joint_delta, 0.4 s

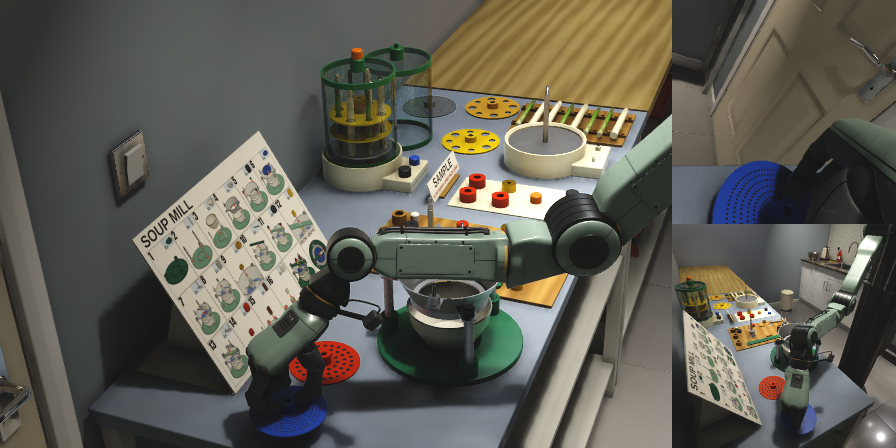R joints -31 39 56 18 -59 -28, 679 439 34, 2 3 -100, 57 82 4, 9, tips 22 36 129, 24 73 131, 8 54 75, -14 51 68. Torso joints 707. Base. Camera -66 1457 1059, 46 -74 -49, -87 -50 -6

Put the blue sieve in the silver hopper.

R528448712497338524491t500505498i501493497m500500500r500500500 B500500500
